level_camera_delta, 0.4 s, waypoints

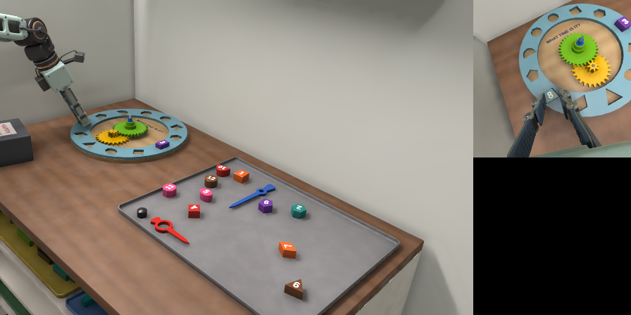R -407 592 1321, 34 91 24, 57 0 -82, 31. Base. Camera 639, 4 46 89, 100 -8 0

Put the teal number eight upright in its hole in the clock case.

R500500500500500500515 B500500500
